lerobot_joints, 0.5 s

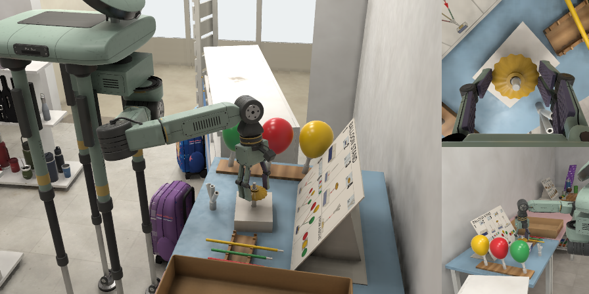R joints 82 102 -78 114 -83 93 68, 655 -192 102, 13 -10 -99, -56 -83 1, 71. Torso joints 619. Base. Camera 894 -1311 877, -26 84 -48, 96 28 -2
{"j1.pos": 81.6, "j2.pos": 101.6, "j3.pos": -77.8, "j4.pos": 114.2, "j5.pos": -83.2, "j6.pos": 93.5, "j7.pos": 67.9, "grip.pos": 59, "t1.pos": 619.0, "forward.pos": 0.0, "left.pos": 0.0, "turn_left.pos": 0.0}

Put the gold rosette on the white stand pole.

{"j1.pos": 81.9, "j2.pos": 98.9, "j3.pos": -82.3, "j4.pos": 116.2, "j5.pos": -87.6, "j6.pos": 90.3, "j7.pos": 68.9, "grip.pos": 51, "t1.pos": 619.1, "forward.pos": -0.1, "left.pos": 0.0, "turn_left.pos": 0.0}
